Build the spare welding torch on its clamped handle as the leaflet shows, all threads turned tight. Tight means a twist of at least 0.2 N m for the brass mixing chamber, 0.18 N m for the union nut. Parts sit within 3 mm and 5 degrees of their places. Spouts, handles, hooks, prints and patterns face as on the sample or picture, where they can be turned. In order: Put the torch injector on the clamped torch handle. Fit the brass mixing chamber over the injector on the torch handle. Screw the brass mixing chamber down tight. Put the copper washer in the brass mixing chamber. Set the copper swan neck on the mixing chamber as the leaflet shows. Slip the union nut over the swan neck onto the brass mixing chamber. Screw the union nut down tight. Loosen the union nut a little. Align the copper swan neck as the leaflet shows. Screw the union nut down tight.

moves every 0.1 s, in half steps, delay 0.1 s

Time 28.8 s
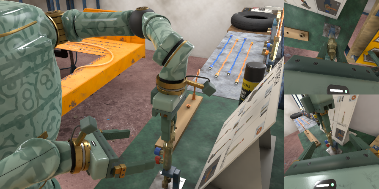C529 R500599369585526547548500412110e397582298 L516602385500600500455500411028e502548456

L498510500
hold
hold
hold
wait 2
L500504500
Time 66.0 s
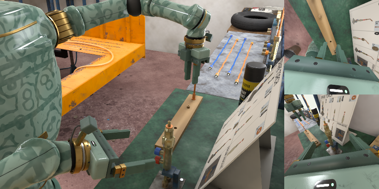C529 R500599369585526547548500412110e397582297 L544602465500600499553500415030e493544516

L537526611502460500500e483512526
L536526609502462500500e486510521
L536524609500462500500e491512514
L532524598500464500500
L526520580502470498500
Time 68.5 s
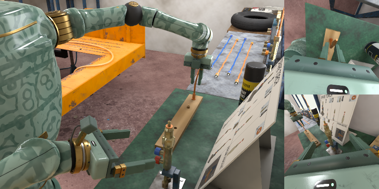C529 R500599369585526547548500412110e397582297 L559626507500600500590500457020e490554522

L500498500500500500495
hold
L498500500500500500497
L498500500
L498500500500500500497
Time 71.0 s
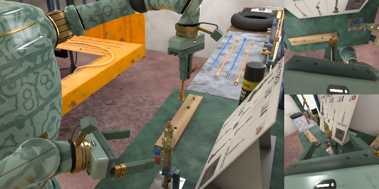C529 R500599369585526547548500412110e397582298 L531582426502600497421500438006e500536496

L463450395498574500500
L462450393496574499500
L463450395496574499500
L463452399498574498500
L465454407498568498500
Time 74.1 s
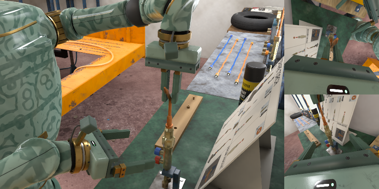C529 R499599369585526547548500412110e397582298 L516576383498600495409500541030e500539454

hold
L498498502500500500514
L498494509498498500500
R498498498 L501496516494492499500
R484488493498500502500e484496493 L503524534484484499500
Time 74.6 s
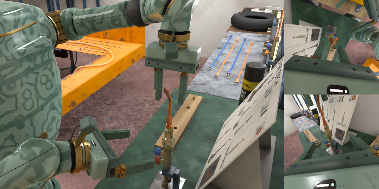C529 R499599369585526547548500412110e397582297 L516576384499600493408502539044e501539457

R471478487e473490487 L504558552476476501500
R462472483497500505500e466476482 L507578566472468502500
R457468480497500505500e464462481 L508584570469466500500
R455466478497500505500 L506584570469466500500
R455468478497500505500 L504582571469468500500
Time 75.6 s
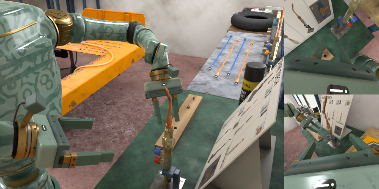C529 R478583358582535545548500412110e377565290 L520617418516582445402505479044e492572516

R475480489499500504500 L507560556475476499500
R488490492 L506544540482482500500
L503530526488488500500
R500500500 L500514512
L501502504
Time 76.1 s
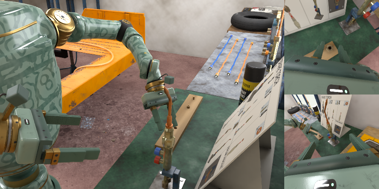C529 R474580356582537544547500412110e370561289 L521630430527571435408500461044e479574531

L500500500500498500500
hold
hold
L500512492
L503526485
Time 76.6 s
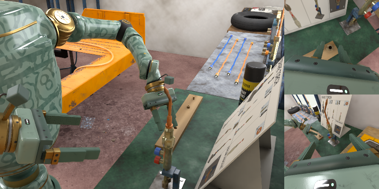C529 R474580356582537544547500412110e370561289 L521631429528571435408500460044e480575530

L502536489
L500538498500502500500
L498534500
L500526500
L500516502
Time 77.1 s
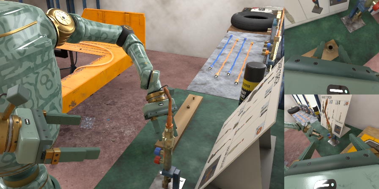C529 R474580356582537544547500412110e370561289 L522641428527571435408500461044e480580528

L498508500500500500496
hold
L500500500500500500496
hold
L500498500500500498496
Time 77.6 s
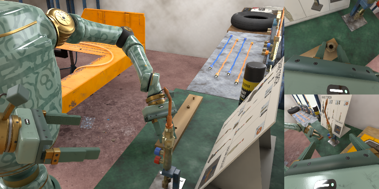C529 R474580356582537544547500412110e370561289 L522642428527571435408499461036e480580528

hold
L500498500500500500496
hold
L498500500500500500496
hold
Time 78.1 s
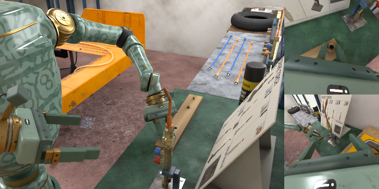C529 R474580356582537544547500412110e370561289 L522642428527570435408500461026e480580528

L500500500500500500496
L500500500
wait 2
L500476500
L500450500
L500420500
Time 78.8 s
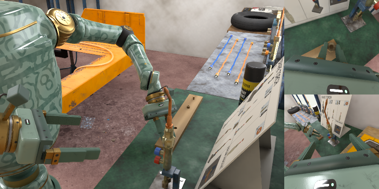C529 R474580356582537544547500412110e370561289 L522638428527570435408500461026e480579528

L500398498
L502384498
L502378498
L499376496
L498378490502502502500
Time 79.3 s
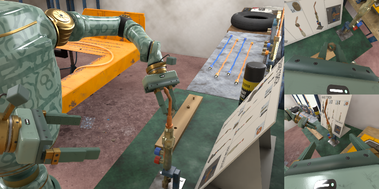C529 R474580356582537544547500412110e370561289 L522606428527571435408501461026e481567532

L494392471509508502500
L490404449516518501500e560478433
L485418425525526501500e578470399
L480428410531532500500e580460372
Re500492500 L476432403535534499500e569444358
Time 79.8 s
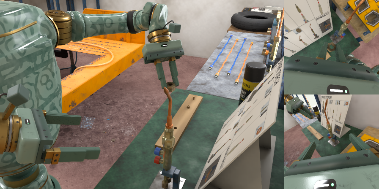C529 R474580356582537544547500412110e370561289 L519583415517581444403505477026e492562518

L477434405535534499500
L477432407535536499500
L478434409535536499500
L479434408535536499500
L480434410533534500500
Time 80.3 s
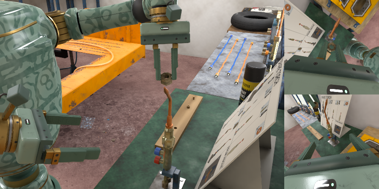C529 R474580356582537544547500412110e370560289 L513564390503596471401507513026e504542477

L483444424526528499500
L485452438522524500500
L489464447520522498500
L492494459516516499500
L494528471512510500500
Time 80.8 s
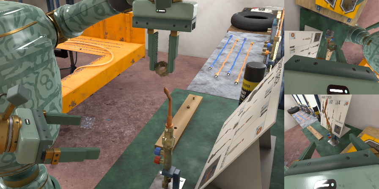C529 R474580356582537544547500412110e370560289 L509552370499600497408501539026e485525435

L499542486506506499500
L502540498
L500524502
hold
L498500500
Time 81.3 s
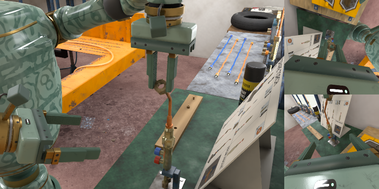C529 R474580356582537544547500412110e370560289 L509560368500600499409500542026e486529433

hold
L501500504
L505506513498500500500
L511512522494500501500
L513518526
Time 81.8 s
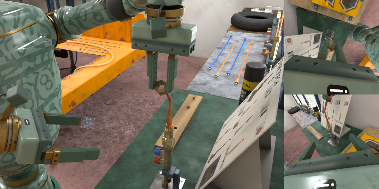C529 R474580356582537544547500412110e370560289 L510561370500600498409500542026e488530435

L511520522
L506518517
L506518517
L507518517
L508518519
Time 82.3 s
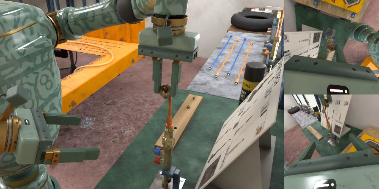C529 R474580356582537544547500412110e370560289 L513567376499600497409501542026e495534444

L508522521
L509524523
L511526524
L511526524
L508522519487500507500
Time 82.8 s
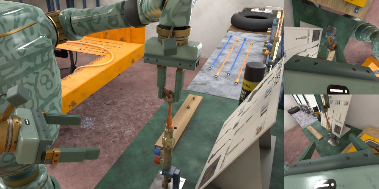C529 R474580356582537544547500412110e370560289 L515573381499600497409500542026e498538450

L504514509470500514500
L503510505457500519500
L501508504449498522500
L500506502450498524500
L500504500451500522500
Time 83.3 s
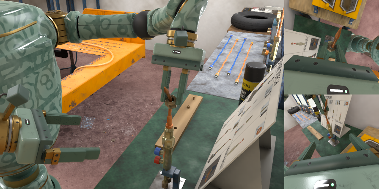C529 R474580356582537544547500412110e370560289 L516577383483591463409500541026e504552466

L500508500455500519500
L502512500461498518500
L500522500476500513500
L500534500491500504500
L500534500
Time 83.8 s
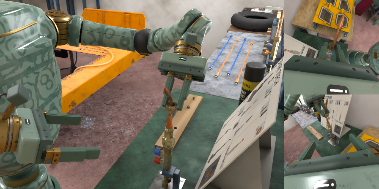C529 R474580356582537544547500412110e370560289 L516581383470571436409500542026e504570478

L498528500
L498516502
hold
hold
hold
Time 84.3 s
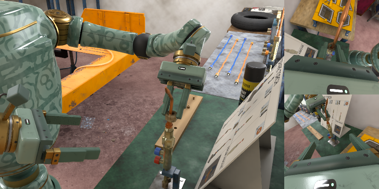C529 R474580356582537544547500412110e370560289 L517586383471571436409500541026e503574479

L494506501
L491514504
L495522505
L498524502
L498524500
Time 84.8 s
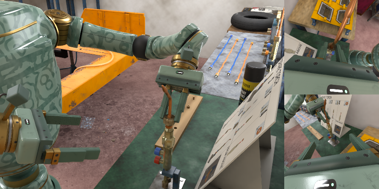C529 R474580356582537544547500412110e370560289 L515590383471571436409500542026e502576480

L498520500
L500512502
hold
hold
hold
L496506501502544500500
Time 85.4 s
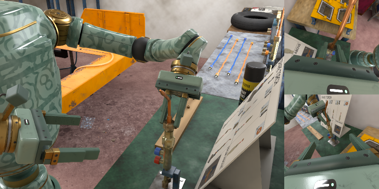C529 R474580356582537544547500412110e370560289 L515592383471570435409500541026e502578481

L492504502500580502511
L492502500500554500500
L496500499500506498500
L500496502502458498500
L504498499502420500500e491538589
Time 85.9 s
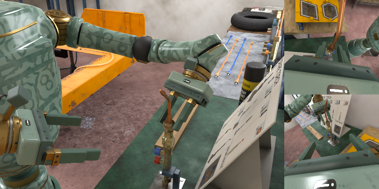C529 R474580356582537544547500412110e370560289 L515593383450571450429500570037e503574469

L506498499500400498500
L506496499500392498500
L502494498500398498500e496494540
L502496498500404500500
L504498499500406500500e506496468
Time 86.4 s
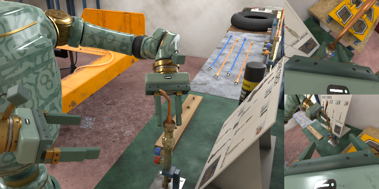C529 R474580356582537544547500412110e370560289 L516593383509571431401501488037e501578489

L504500501500404500500
L505498503500402500500e509486411
L503498504502402500500
L503496504502410500496
L502494502502444498500
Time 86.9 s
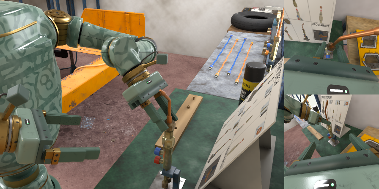C529 R474580356582537544547500412110e370560289 L517593383560571463448499415037e503575471

L500496502502480498496
hold
L498500500500500500496
hold
L500500498500500500496
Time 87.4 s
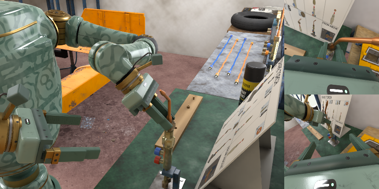C529 R474580356582537544547500412110e370560289 L517592384568570479471500404026e502571462

hold
L500500498500508502500
L499502496500542502500
L499502494500576502500
L499502494500592502500
L497502495500594502500e495512595
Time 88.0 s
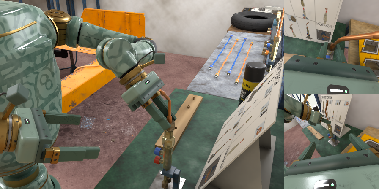C529 R474580357582537544547500412110e370560289 L517592383559570460443500418026e502576472

L496502493500596500500
L495502493500598500500
L495502495500596500500
L493504495500602500500
L491504496498606502500
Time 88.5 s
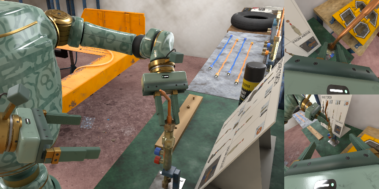C529 R474580356582537544547500412110e370560289 L516592383496571430400500506026e501578486

L489504496498604502500
L487504496496594501511
L489502496496552501500
L493502495498506500500
L502500500500458500500
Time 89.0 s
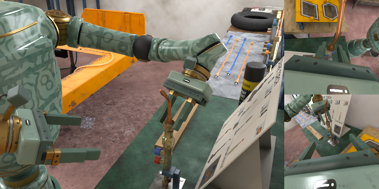C529 R474580356582537544547501412110e370560289 L514593382449571451430499571037e503573468

L508500500500420498500
L508498500500402498500e488528594
L506496499500396498500e488512574
L504496497500400500500
L504496499500404500500
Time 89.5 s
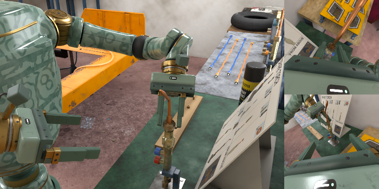C529 R474580356582537544547500412110e370560289 L515593382494572430400500509037e501578487

L506498501500406500500e507496472
L505498503500404500500
L505498503500402500500
L503498504502402500500
L501498506502408500496
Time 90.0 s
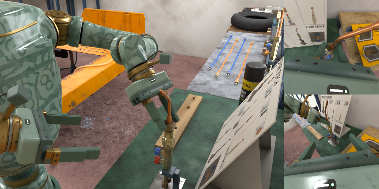C529 R474580356582537544547500412110e370560289 L517593383555571457439499421037e503572472

L501496504502442498500
L500496502502478498496
L500496502
L498498500500500500496
hold
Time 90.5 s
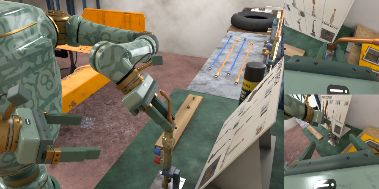C529 R474580356582537544547500412110e370560289 L517592384568570479471500404029e503568462

L500500498502500500496
hold
L500500498500506500500
L499502496500538502500
L499502494500576502500
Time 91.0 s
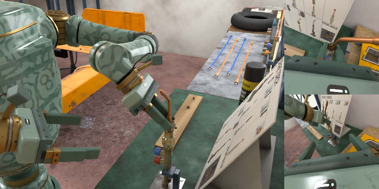C529 R474580356582537544547500412110e370560289 L517592384567570476466500406026e503571467

L499502494500594502500
L497502495502596502500
L496502493500596500500
R499500496 L495502493500594500500
L495502495500592500500
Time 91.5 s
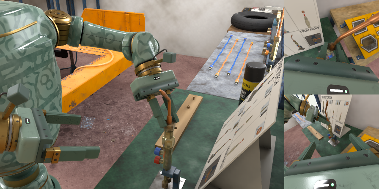C529 R474580356582537544547500412110e370560289 L516593383528571435408500460026e501577487

L493504495500600500500e500510471
L491504496498608500500
L489504496496608503500
L487504496496596503500
L489502496496558501500
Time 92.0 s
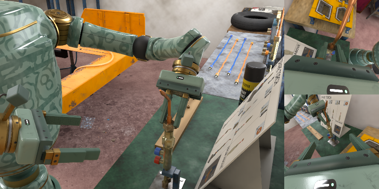C529 R474580356582537544547500412110e370560289 L515592383462571441416499553026e503575476

hold
hold
hold
L491502496498498500511
L491504496498488500500
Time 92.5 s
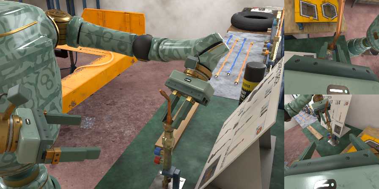C529 R474580356582537544547500412110e370560289 L515592383449571452431500572026e503572468

L495504495500456500500
L506498499502422500500
L509498502500404500500
L506498501500398498500e490510573
L504496499500400498500
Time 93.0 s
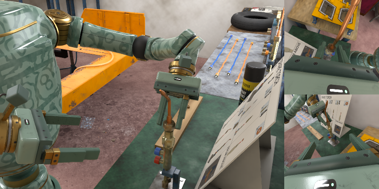C529 R474580356582537544547500412110e370560289 L515593382487572432402500518037e501578487

L504496499500406500500
L506498501500406500500e506496470
L504498501500404500500
L505498503500404500500
L503498504500402500500
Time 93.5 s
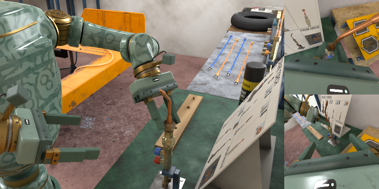C529 R474580356582537544547500412110e370560289 L516593383547571448425500433037e503574478

L501498504502408500496
L501496504502440498500
L500496502502476498496
hold
L500498500502500500496
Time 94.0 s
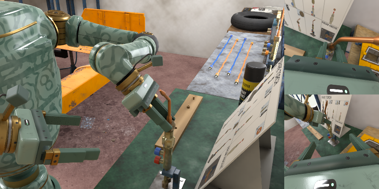C529 R474580356582537544547500412110e370560289 L517593383568570479471500404029e503569463

hold
L500498498500500500496
hold
L500498498500506500500
L499500496500538502500
L499502494500578502500
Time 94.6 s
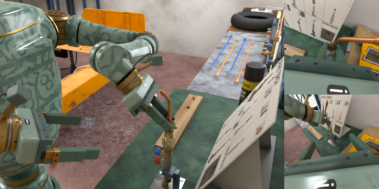C529 R474580356582537544547500412110e370560289 L517593384567570476466500406026e503571467

L498502492500596502500
L496502493500596502500
L496502493500594500500e491506575
L496500493500592500500e493500544
L495502493500592500500e496510509
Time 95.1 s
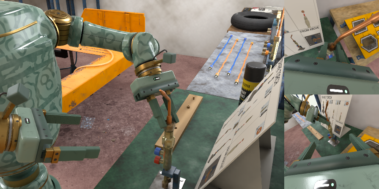C529 R474580356582537544547500412110e370560289 L516593383523571433405500468026e501576489

L493502493500600500500e502514469
L491502494498610502500e507504431
L489502494496606503500
L489502496496592501511
L489502496496554501500
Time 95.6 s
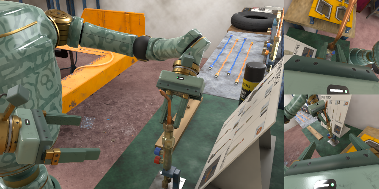C529 R474580356582537544547500412110e370560289 L515593383457572445420499560026e503573471

L491502494496506501500
L502500500498456500500
L508498500500420498500
L508498500502402498500
L506496499500396500500
